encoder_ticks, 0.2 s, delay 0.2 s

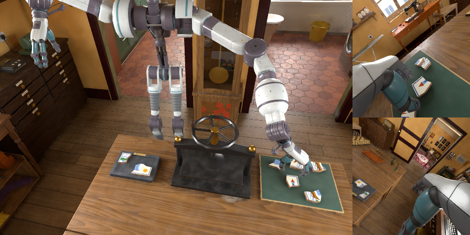R joints 12 115 17 118 98 -61 38, 561 -408 578, -1 0 -100, 100 0 -1, 119, tips 21 -14 152, 30 130 154, 6 130 155. L joints 88 54 -104 49 60 -58 89, 765 769 73, -1 0 -100, -25 -97 0, 67, tips 21 -14 153, 30 -101 155, 5 -102 155. Torso joints 545. Base. Camera 1535 343 1098, -73 -13 -67, -12 99 -6
2187,3356,2239,3396,3165,1349,2478,119,21,-14,152,30,130,154,6,130,155,3049,2667,864,2607,2725,1386,3062,67,21,-14,153,30,-101,155,5,-102,155,545,0,0,2048

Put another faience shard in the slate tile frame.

2189,3355,2240,3396,3166,1349,2478,119,21,-14,152,30,130,154,6,130,155,3020,2588,870,2469,2750,1398,3057,67,21,-14,153,30,-101,155,6,-102,155,546,0,0,2048
